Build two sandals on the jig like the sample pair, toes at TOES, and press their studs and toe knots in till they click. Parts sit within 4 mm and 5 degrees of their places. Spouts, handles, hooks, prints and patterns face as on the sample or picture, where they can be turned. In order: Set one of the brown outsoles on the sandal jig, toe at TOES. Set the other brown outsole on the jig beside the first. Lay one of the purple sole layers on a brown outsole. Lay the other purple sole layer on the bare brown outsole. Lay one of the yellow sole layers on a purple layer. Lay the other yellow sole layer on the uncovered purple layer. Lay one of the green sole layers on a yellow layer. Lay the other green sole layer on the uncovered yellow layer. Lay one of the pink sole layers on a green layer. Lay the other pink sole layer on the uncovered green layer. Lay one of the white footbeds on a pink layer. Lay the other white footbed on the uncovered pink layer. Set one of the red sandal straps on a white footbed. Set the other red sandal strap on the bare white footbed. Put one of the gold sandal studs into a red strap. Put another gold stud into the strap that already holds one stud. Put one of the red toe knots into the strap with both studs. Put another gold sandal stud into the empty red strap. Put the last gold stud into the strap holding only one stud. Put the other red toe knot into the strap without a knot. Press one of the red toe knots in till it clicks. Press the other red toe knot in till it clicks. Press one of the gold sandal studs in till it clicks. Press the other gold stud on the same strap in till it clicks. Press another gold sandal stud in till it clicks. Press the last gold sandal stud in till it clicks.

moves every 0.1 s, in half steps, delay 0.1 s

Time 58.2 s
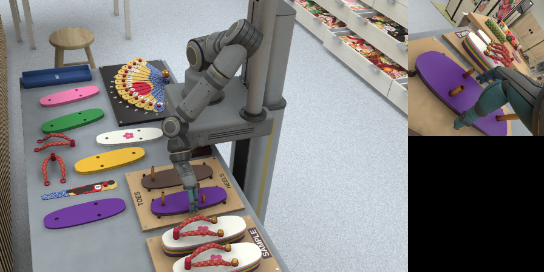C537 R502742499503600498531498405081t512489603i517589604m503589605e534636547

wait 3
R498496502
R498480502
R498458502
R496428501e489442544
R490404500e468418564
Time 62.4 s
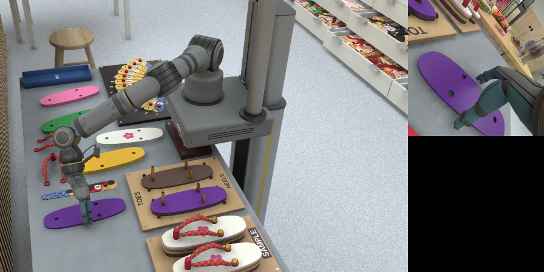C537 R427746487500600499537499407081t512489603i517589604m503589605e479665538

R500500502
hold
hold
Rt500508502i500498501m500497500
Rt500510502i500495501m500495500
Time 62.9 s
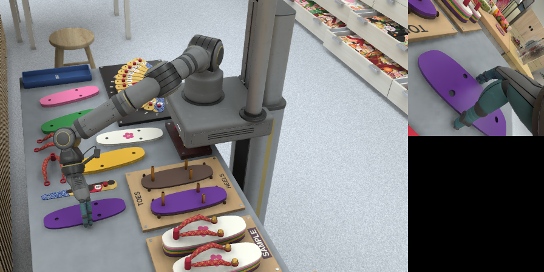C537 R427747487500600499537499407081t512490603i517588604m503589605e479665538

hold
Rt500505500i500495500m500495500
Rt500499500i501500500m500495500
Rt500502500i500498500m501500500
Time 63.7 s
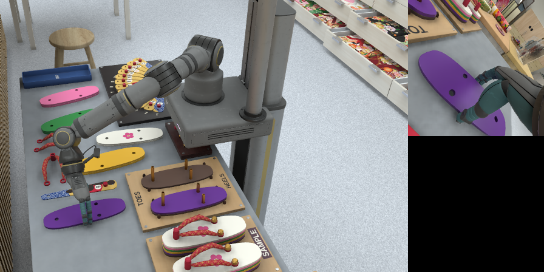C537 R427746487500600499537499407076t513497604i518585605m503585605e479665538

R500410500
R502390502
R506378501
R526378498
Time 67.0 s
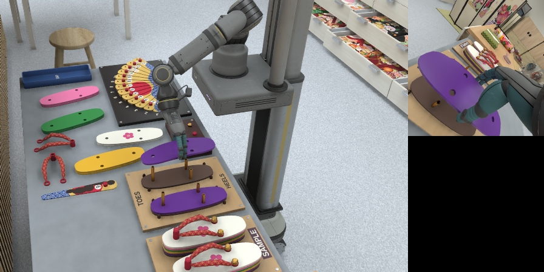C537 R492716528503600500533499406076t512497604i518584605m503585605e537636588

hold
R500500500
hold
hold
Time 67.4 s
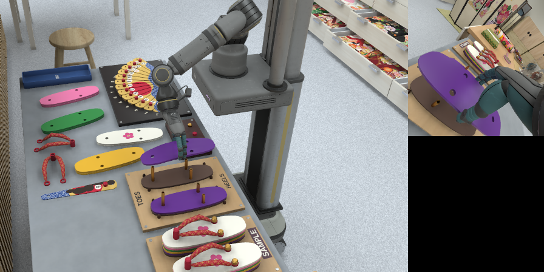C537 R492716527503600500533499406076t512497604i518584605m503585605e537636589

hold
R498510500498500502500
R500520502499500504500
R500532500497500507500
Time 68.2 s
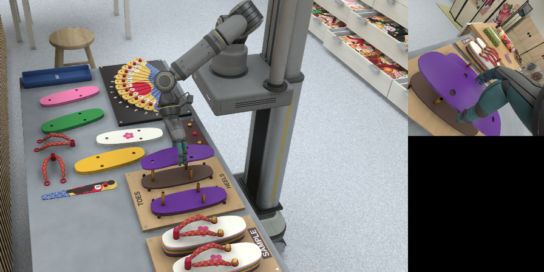C537 R492723527498600498533498406076t512497604i518584605m503585605e538637588

R500512502
hold
hold
hold
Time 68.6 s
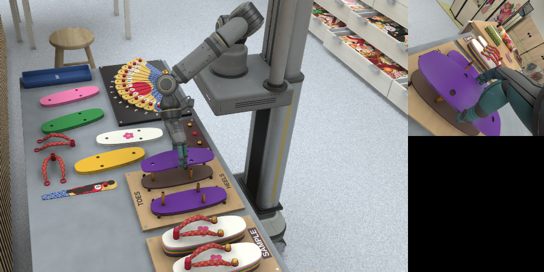C537 R492725527496600497533499406076t512497604i518584605m503585605e539639587

hold
hold
R498498500498500500500
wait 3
R498506500
R500512500
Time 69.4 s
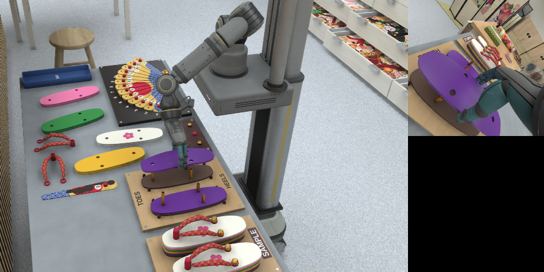C537 R492725527496600497533498406076t512497604i518584605m503585605e539639587

R500520500500502500500
R498526502
R498530502
R498532502
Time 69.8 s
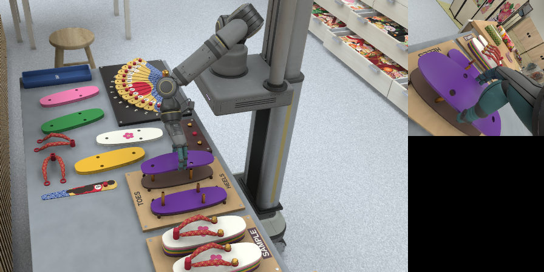C537 R492728526496600497533498406076t512497604i518584605m503585605e538641586

R500532500
R498536502
R498540502
R498544502
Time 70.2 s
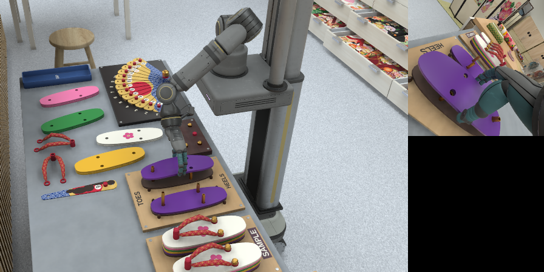C537 R492734526496600497533498405076t512496604i518584605m503585605e538644585

R500546502
R498542500
R498530500
hold
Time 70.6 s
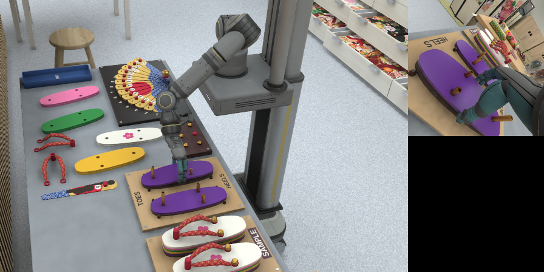C537 R492740526496600497533498405076t512496604i518584605m503585605e536648583

hold
R500500502
hold
hold
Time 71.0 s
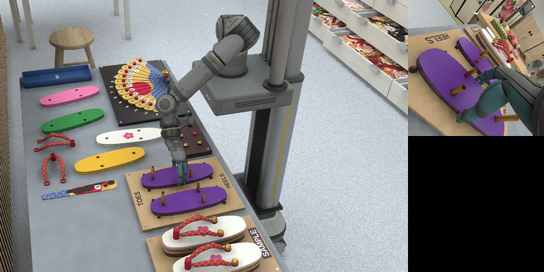C537 R492742526496600497533498405076t512496604i518584605m503585605e536648583

Ri500499500
Rt500501500
Rt500499500i500501500m500501500
Rt500498500i500502500m500502500
Rt500498500i500502500m500503500
Rt500496500i500503500m500503500
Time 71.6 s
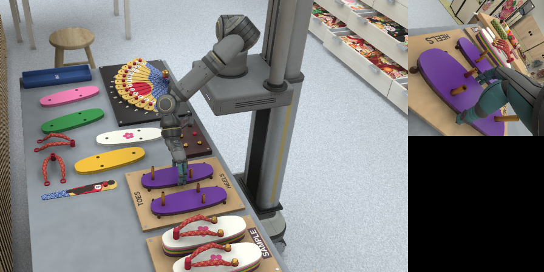C537 R492742527496600497533498405080t512494604i518587605m503587605e536648583

Rt501494499i500503499m500503500
Rt501496499
hold
hold
hold
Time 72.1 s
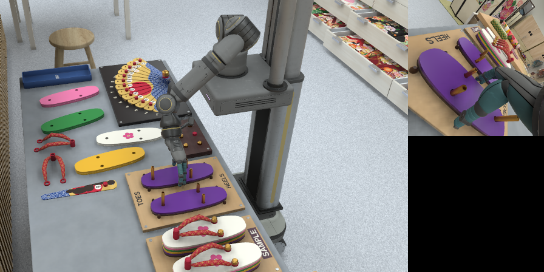C537 R492742527496600497533498405081t513489603i518587605m503590605e536648583

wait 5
R498496500
R498482500
R498462500e512482508
R496430503e522474512
R493406505
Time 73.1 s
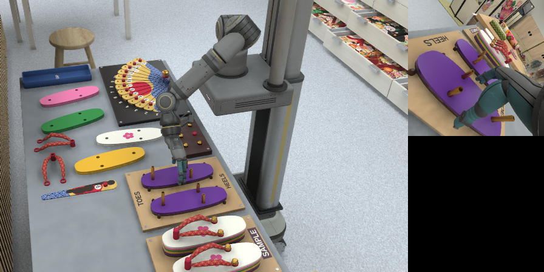C537 R492739526496600497533498405081t513489603i518587605m503590605e537647583

R471392511500498500500
R447396521500496498500i500502499
R414422533502494498500
R387450541502494498500
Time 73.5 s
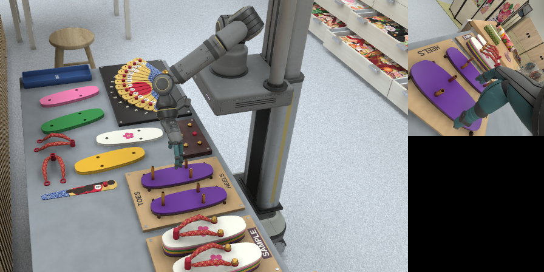C537 R486722529497600497534498406081t513489603i518586605m503590605e537640586

R370476546502492498500
R360490550501492496500
R359496552501492496500
R357500552501492496500
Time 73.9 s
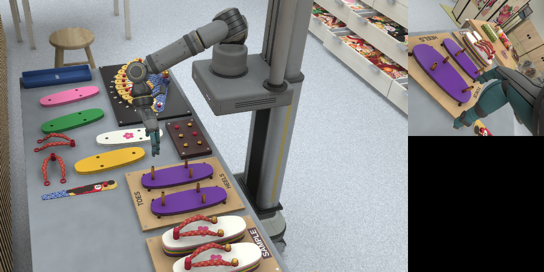C537 R466719536498600497538498408081t513489603i518585605m503590605e522644585

R359502552502492498500
R361506552502492498500
R376524547
R397542539500494498500
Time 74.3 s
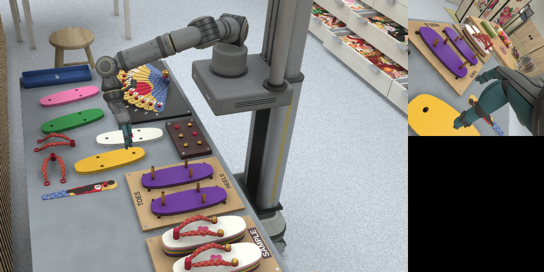C537 R444720543500600499542499409081t513489603i518585605m503590605e502653589

R430552528
R458550517
R481534507
hold
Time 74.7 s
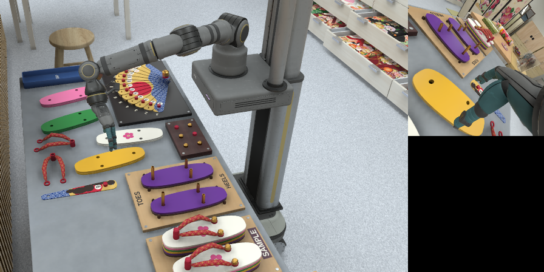C537 R435728547501600499544498410081t513489603i518586605m503590605e492662593

R498506500
hold
hold
hold
hold
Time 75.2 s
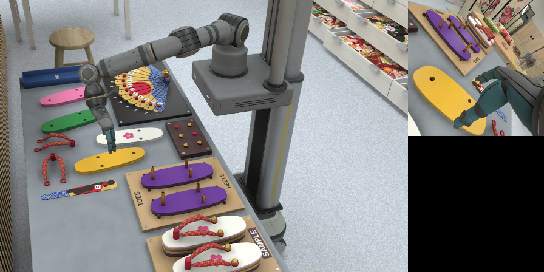C537 R435729546501600498543498410081t513489603i518586605m503590605e492662593

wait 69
R500502502
R500512502
R502528500
R502546498
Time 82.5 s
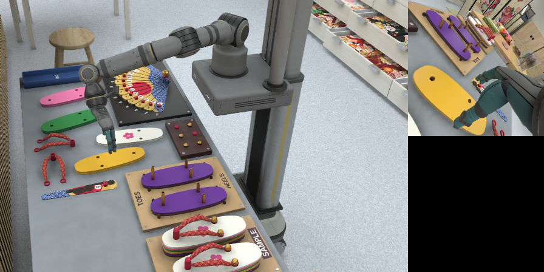C537 R435729546501600498543498410081t513489603i518588605m503590605e492663593

R503560495502498500500
R504566497
R502564498
R502552500e486524511
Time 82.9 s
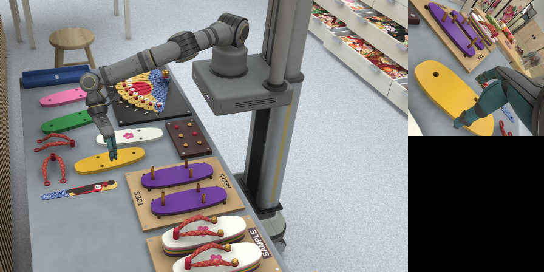C537 R436738546501600499544499410081t513489603i518588605m503590605e491669594

R500538500e486510514
hold
R500510500
hold
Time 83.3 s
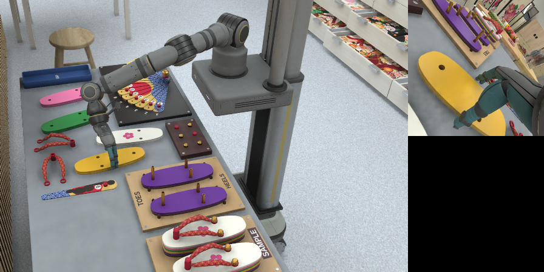C537 R436744546501600499544499410081t513489603i518588605m503590605e489670595

hold
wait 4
R501498504
hold
hold
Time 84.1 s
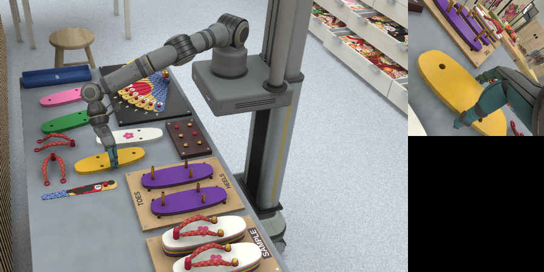C537 R436745546501600499544499410081t513489603i518588605m503590605e489670596

hold
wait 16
Rt500509502i500496501m500496500
Rt500510502i500495501m500495500
Ri500497500m500495500
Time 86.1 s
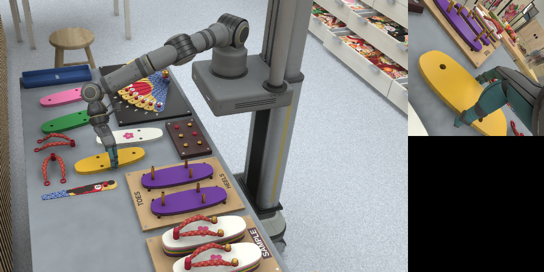C537 R436745546501600499544499410080t513493604i518584606m503588605e489670595

Rt500501500i500504499m500495500
Rm500495500
Rm500495500
Rt499504501i500501500m500499500
